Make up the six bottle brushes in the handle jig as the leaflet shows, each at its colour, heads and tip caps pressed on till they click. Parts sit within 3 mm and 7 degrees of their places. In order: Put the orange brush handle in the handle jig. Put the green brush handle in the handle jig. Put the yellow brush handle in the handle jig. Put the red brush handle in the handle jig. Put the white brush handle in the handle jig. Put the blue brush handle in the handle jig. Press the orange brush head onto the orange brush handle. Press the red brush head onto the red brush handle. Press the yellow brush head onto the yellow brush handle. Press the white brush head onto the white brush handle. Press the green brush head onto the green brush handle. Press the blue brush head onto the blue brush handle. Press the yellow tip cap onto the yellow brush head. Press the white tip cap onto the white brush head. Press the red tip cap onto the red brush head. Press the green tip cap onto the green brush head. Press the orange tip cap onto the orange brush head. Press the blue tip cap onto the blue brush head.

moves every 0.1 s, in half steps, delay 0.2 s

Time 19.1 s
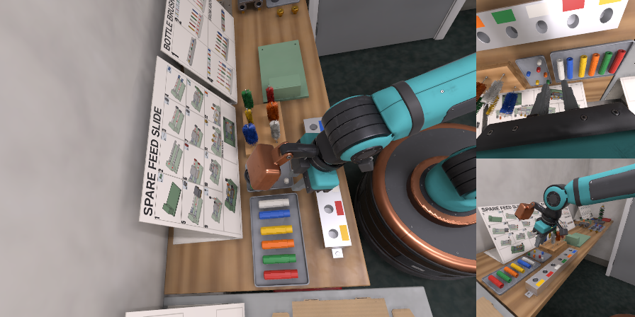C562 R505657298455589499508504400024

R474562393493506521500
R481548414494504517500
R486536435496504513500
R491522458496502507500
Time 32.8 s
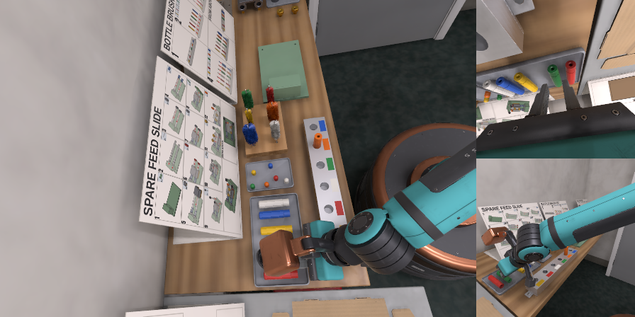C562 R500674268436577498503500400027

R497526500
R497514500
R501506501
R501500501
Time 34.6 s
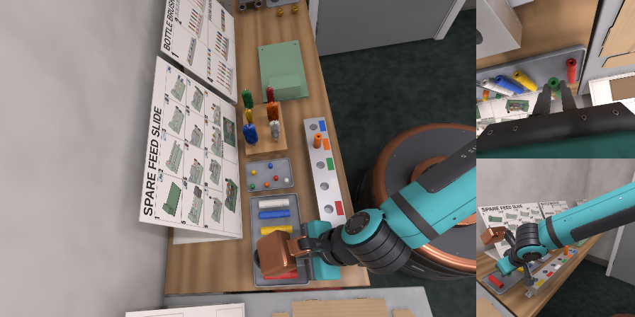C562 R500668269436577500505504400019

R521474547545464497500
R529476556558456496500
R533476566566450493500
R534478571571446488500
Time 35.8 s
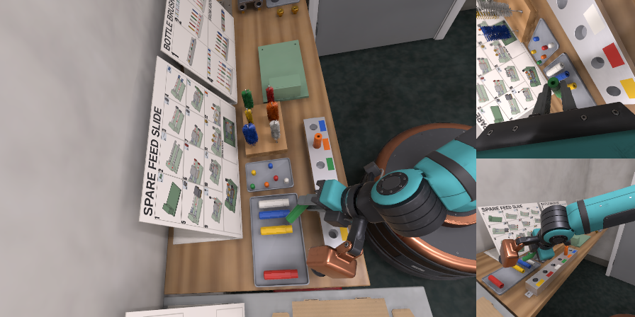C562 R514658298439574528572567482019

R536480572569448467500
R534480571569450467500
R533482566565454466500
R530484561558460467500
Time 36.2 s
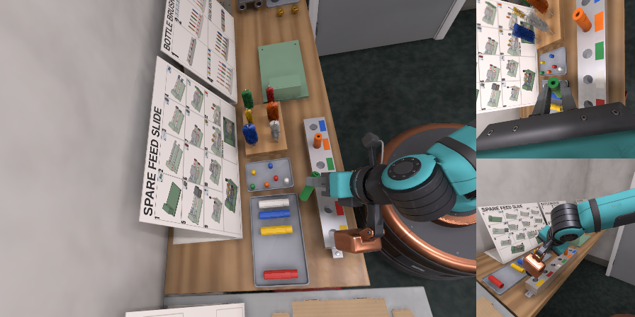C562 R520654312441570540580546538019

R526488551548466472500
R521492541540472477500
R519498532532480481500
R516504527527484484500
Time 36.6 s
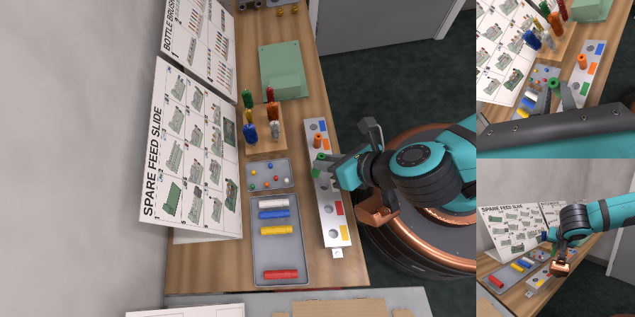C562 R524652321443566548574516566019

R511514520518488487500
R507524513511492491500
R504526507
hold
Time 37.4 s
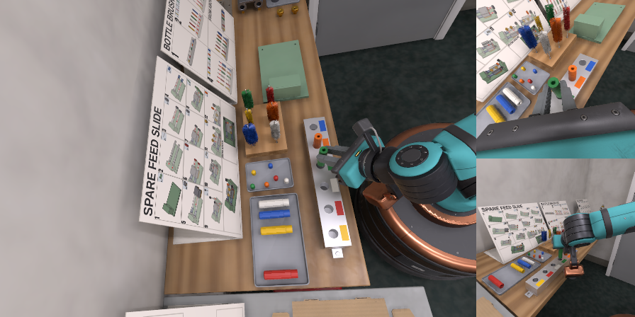C562 R526657326444564552568500573019

R501498501
R501502501
R501504501
R501508501
R500510500
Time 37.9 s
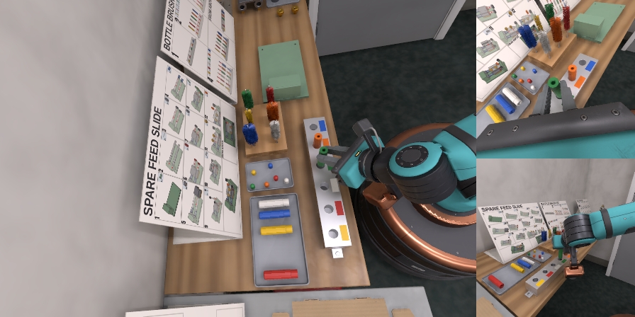C562 R526658326444564552568500573019

R503512500
R503514500
R503512500
R501514501
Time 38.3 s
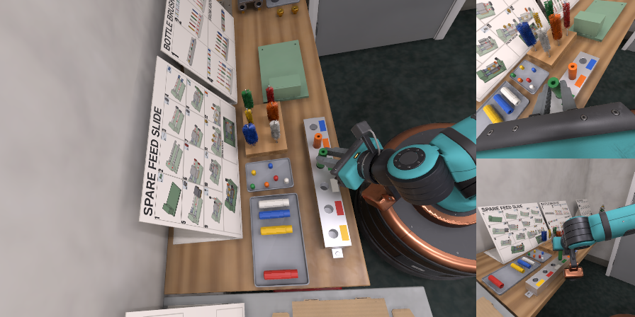C562 R526660325444564552568500573019

R501514501
R501512501
R503512500
R501512501
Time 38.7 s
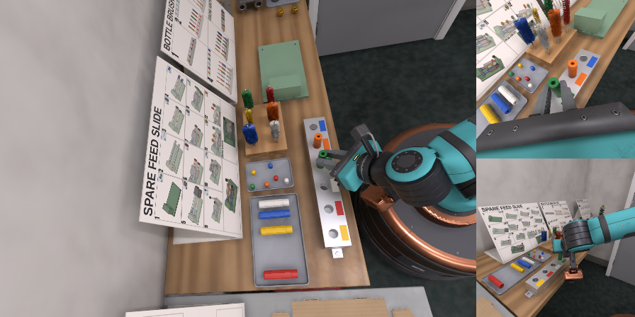C562 R526662326444564552568500573019

R501514501
R501512501
R503514500
R503512500
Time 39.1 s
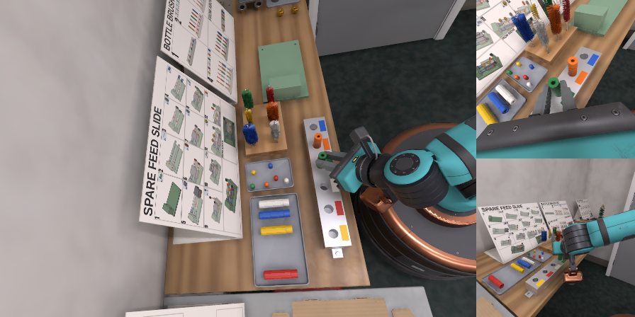C562 R526665326444564552568500573019

R501510501
hold
hold
R501500501501500499510
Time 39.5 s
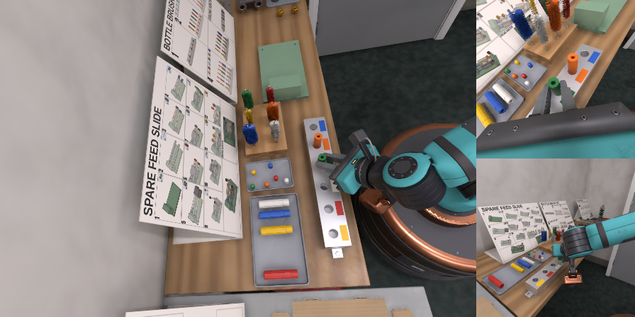C562 R526667326444564552568500573019

hold
hold
R507488496
R516474487
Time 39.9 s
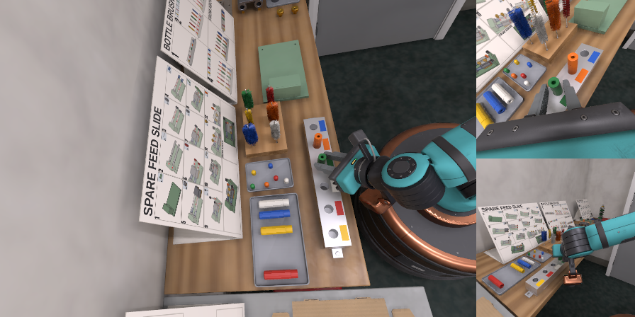C562 R526667326444564552568500573029

R523464480
R525462477
R518466473497496497500
R506474469497492492500
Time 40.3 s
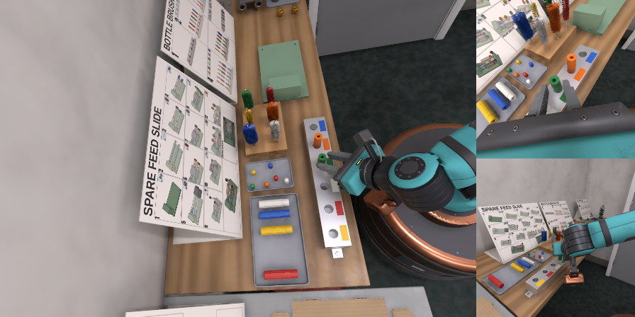C562 R530662322444564552568499573029

R493484465497488486500
R480496460497484480500
R466506452494478475500
R453514442490470468500
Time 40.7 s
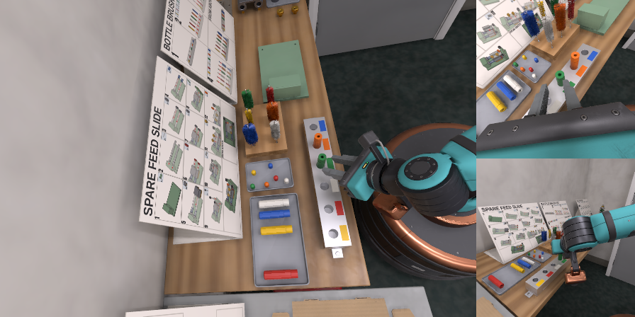C562 R529659317446569548563496577029

R436522428487460459500
R423528415483450455500
R415530410480444455500
R415530410479442459500
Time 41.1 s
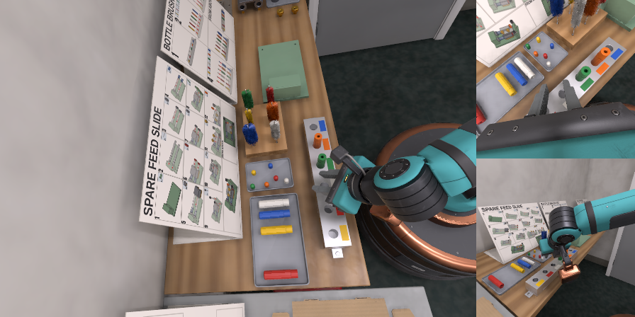C562 R517664304456585530540489591029

R423526418480446466500
R433522428480452472500
R447516445483460480500
R460512458486468486500
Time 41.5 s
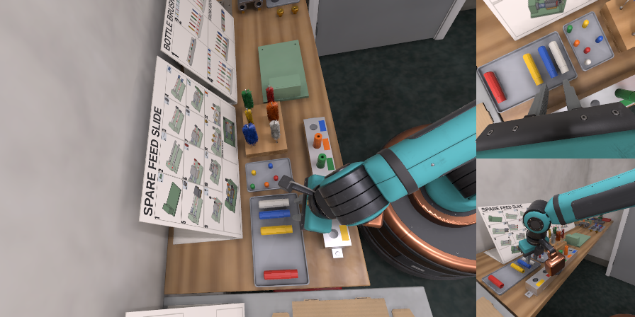C562 R505668291468594510511493599029

R474508472489480492500
R487504484493490496500
hold
hold
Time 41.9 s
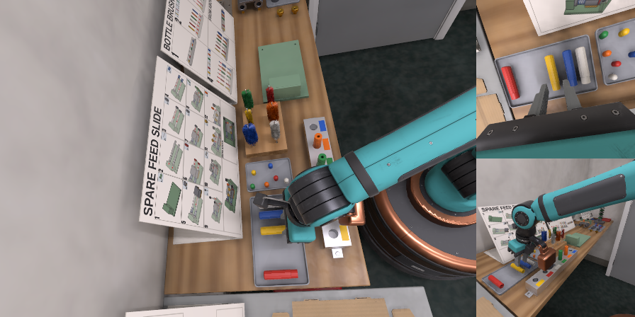C562 R500670285474597499496500600029

R501496501
hold
R501500501
R499516501
R499534501
R496544501
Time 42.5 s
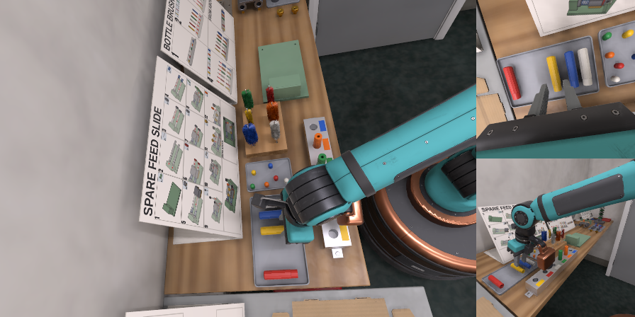C562 R500670285474597499496500600029

R497542500
R499534501
R500524500
hold
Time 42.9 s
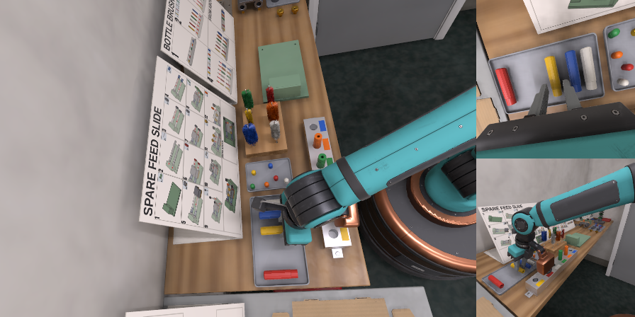C562 R499678285474597499496500600029

hold
R501500501
hold
hold
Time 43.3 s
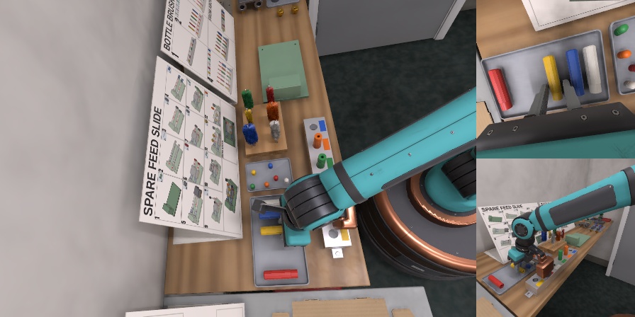C562 R499680285474597499496500600029

R503498500500500500471
hold
hold
hold
hold
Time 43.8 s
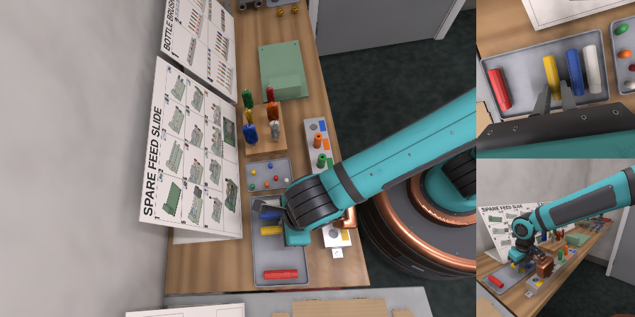C562 R499680285474597499496500600019

R501484501
R501464501
R503442500
R504432499496504501500
R507436499489512503500
R511450497479524504500
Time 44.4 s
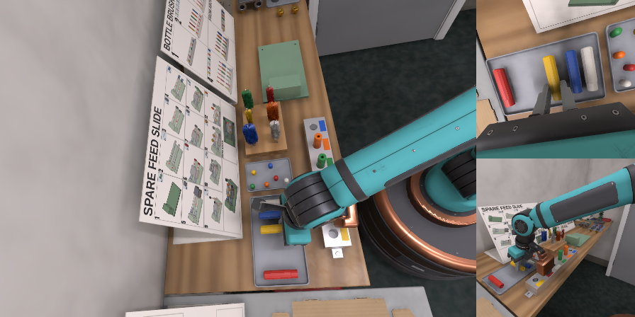C562 R499673285474597499497501600019

R518462496467536504500
R527472493455546503500
R532476493446554500500
R535478493439560499500
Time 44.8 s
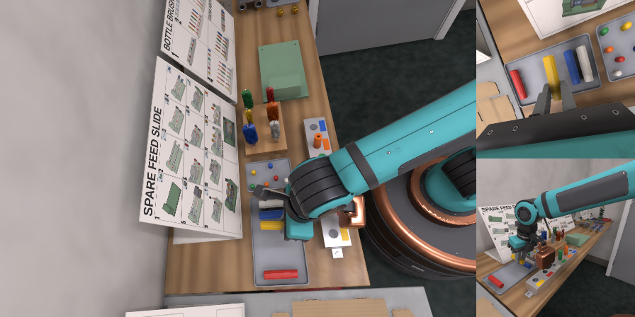C562 R501666284471595488515517597019

R537478491435562495500
R537478491433562490500
R537478491431560485500
R538476493431558482500
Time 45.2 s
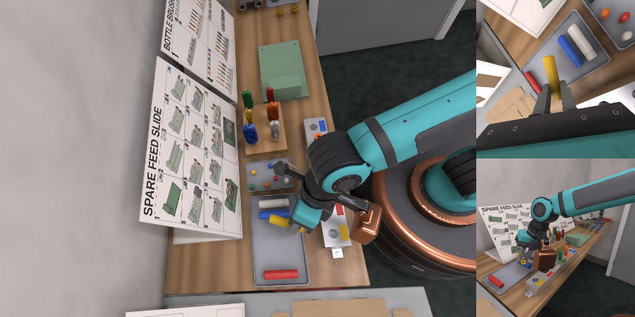C562 R507662283465587466548548573019

R538476493429554478500
R538476493429552475500
R538476493428548473500
R538476493426546469500
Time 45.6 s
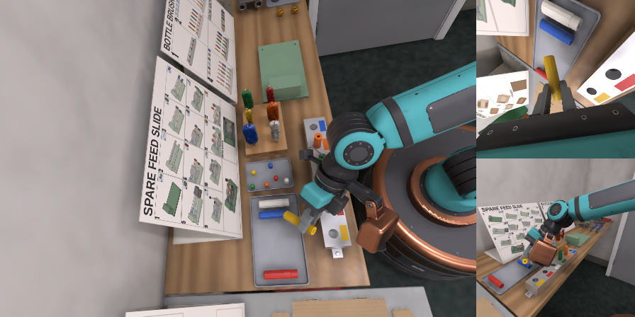C562 R514659281461574445573561529019

R540476494426542466500
R540478494428538462500
R537478494431532462500
R535480496433528462500
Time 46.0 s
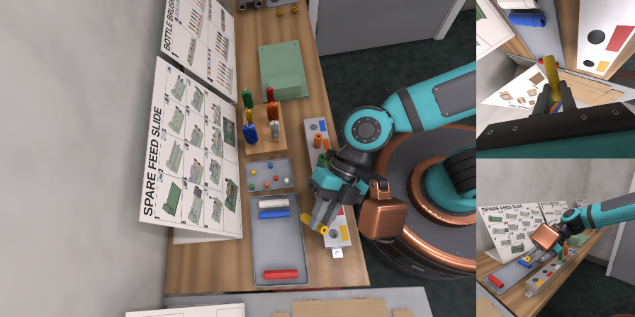C562 R519656280457557430586550489019

R531484497440522466500
R527488498450516471500
R521494499462512476500
R516502499469508480500
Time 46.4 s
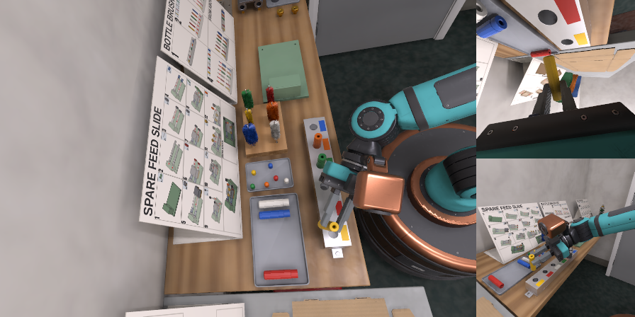C562 R525653280455537419589520460019

R513514499477506486500
R508526500486504492500
R506526500493502496500
R504518501
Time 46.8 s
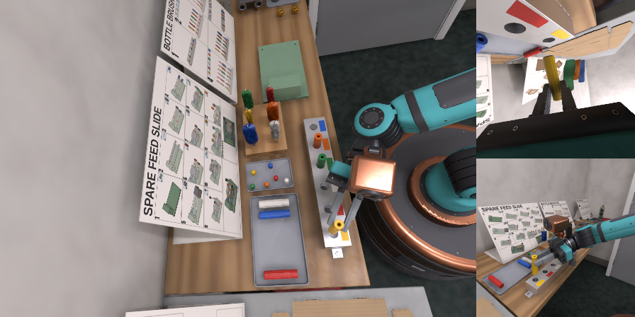C562 R527654279455528415589502454019

hold
hold
hold
R503500500
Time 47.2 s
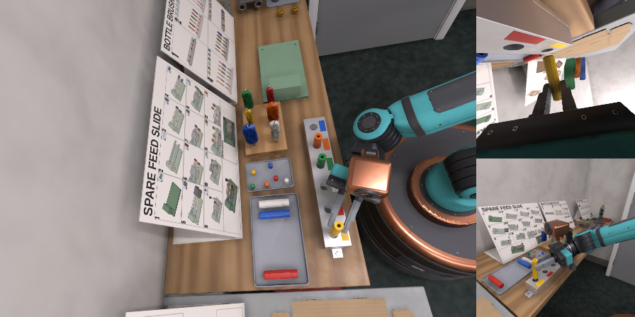C562 R528657279455527415588500453019

R503502500
R503506500
R503510500
R503512500
R501514501
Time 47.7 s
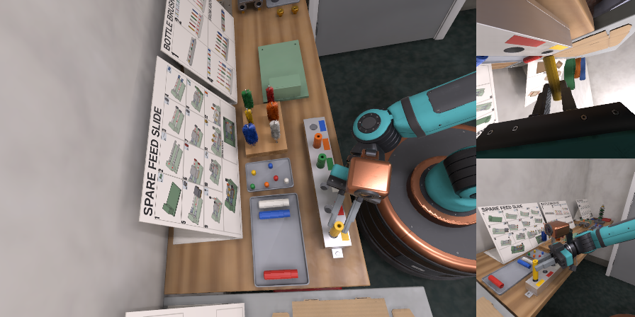C562 R528658279455527415588500453019

R501512501
R501512501
R501514501
R501512501500500500500
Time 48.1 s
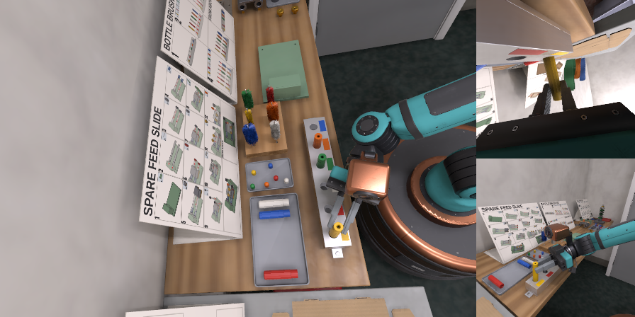C562 R528661279455527415588500453019

R501512501
R503512500
R503512500
R503512500
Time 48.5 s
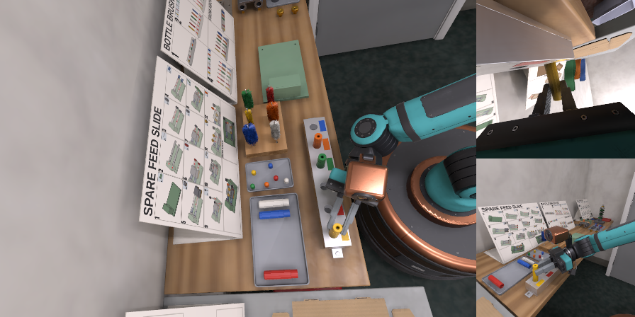C562 R528663279455526415588500453019

R501514501
R501514501
R501514501
hold
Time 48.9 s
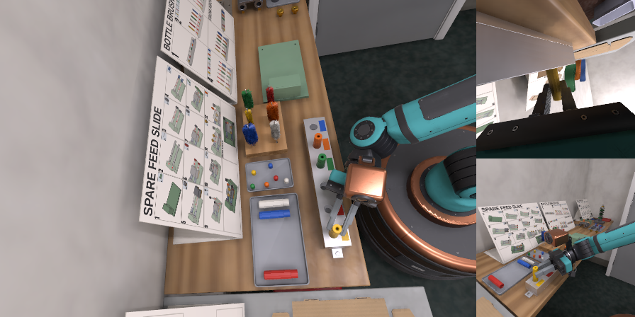C562 R528666279455526415588500453019

R503504500
hold
hold
R501498501
hold
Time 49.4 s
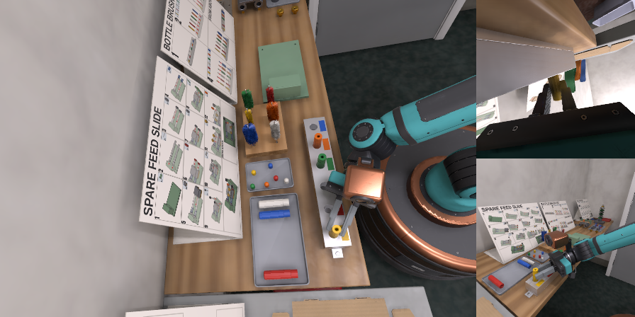C562 R528667279455526415588500453019

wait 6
R501498501500500500510
R501498501500500500506
hold
hold
hold
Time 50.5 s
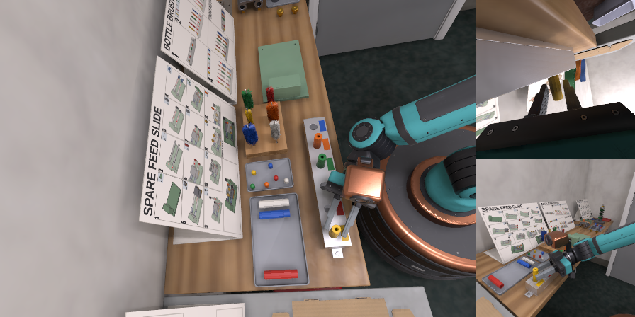C562 R528667280455526415588500453025

R509492511
R516484524
R521476535
R523474537
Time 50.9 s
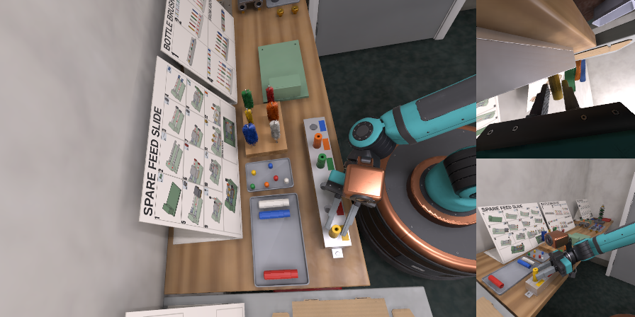C562 R529666282455526415588500453025

R519470530503502497500
R511468520504506493500
R503464506506510489500
R494466494508512486500
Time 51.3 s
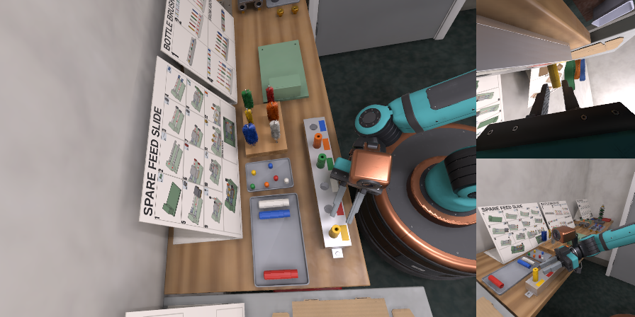C562 R532661287454528415588499452025

R487468482511514483500
R480468475513518482500
R474474466515524479500
R469480461518528479500
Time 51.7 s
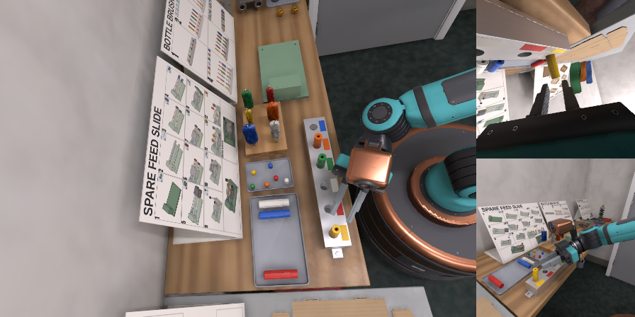C562 R529656284450539422582493444025

R462492456520534477500
R457502455523538477500
R457510458520538480500
R463514463518536484500
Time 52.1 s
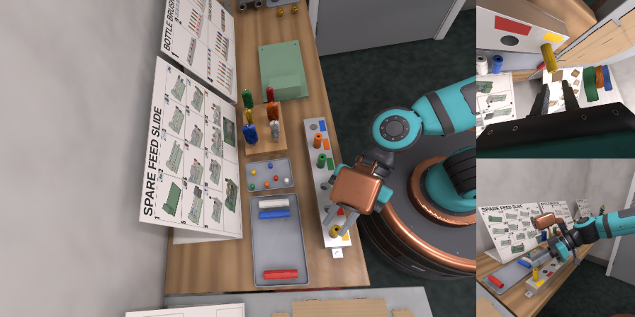C562 R522655276444555439569490428025

R469514469516532490500
R472514472514530491500
R473516473513528493500
R473518473513528493500
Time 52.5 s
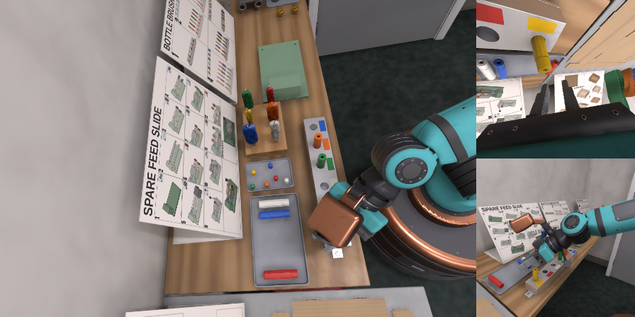C562 R517658271438564454555493417025

R474518475513528496500
R474518475513528496500
R473518476514530497500
R470520473513534499500
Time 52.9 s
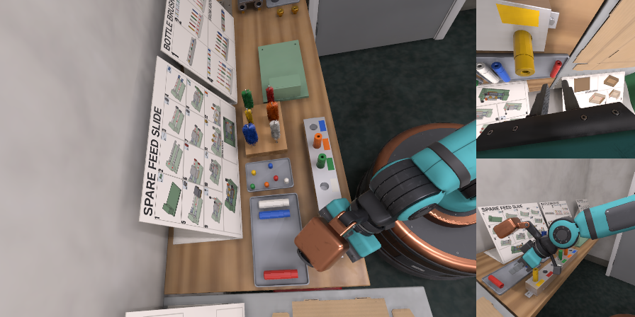C562 R512662266435570471539498408025

R467522473514536500500
R467522473514536503500
R467520473514536503500
R473518476513532504500
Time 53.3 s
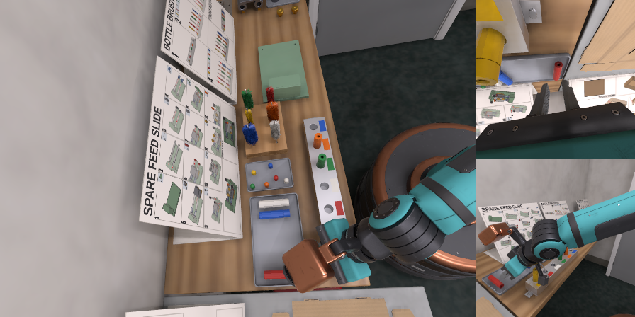C562 R507666262431572488522505403025

R476514479510528504500
R486508486507518504500
hold
hold
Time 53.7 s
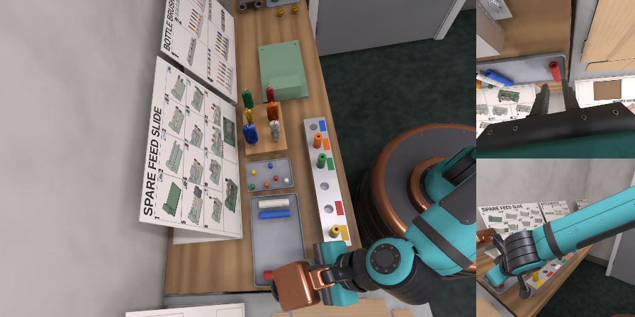C562 R503669258429571505505512401025

hold
hold
R497516506500500500497
R492532509
R489542509
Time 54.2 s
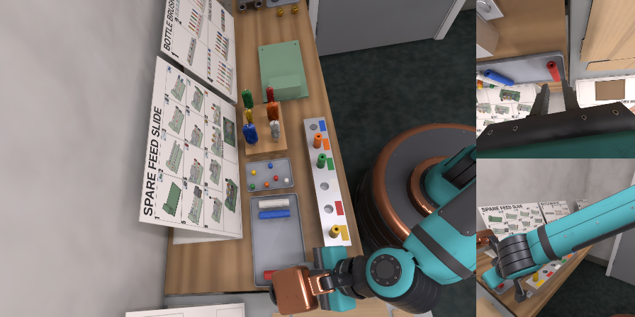C562 R502669258429570506504512401022

R490540507
R494534506
R496528504
hold
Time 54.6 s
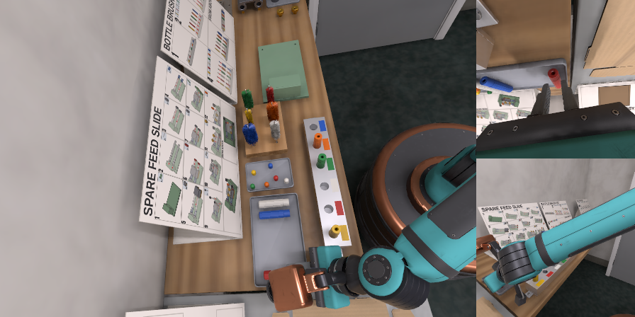C562 R501676259429570506504512401022

R500506503
hold
hold
hold
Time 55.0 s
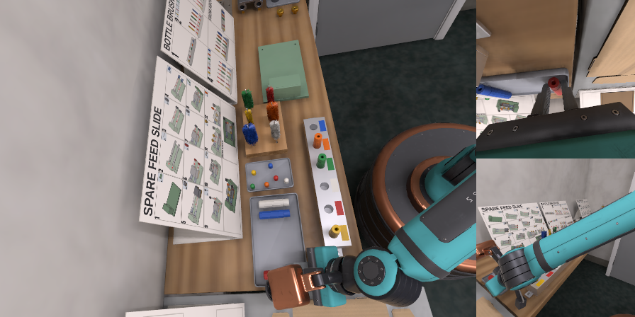C562 R500679259429570506504512401022

R501496501500500500478
hold
hold
R501498501
R503486500
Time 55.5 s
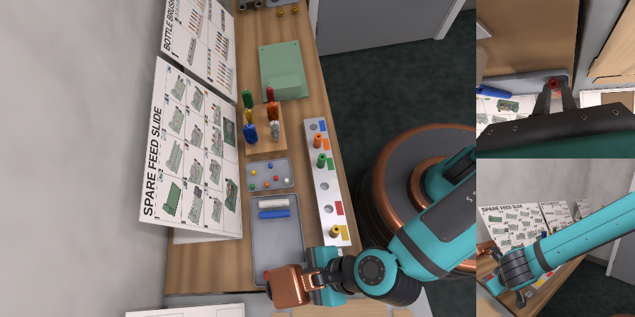C562 R500679259429570506504512401019

R508466497
R513446496
R517434497503500497500
R520436503511494494500
R521444513524488487500
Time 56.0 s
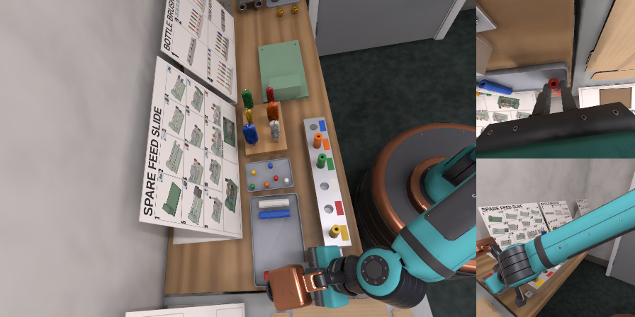C562 R501673258429570506504513401019

R526450525538480479500
R530456538552474467500
R536458547562466460500
R538460555568462452500
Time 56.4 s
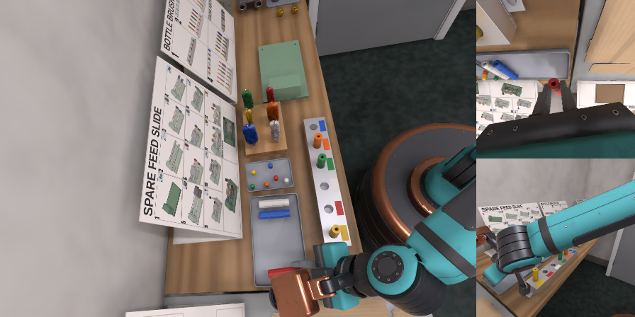C562 R506663262436576514516531406019

R540462559568458446500
R541464561568456440500
R543466562565454438500
R543470565562454435500
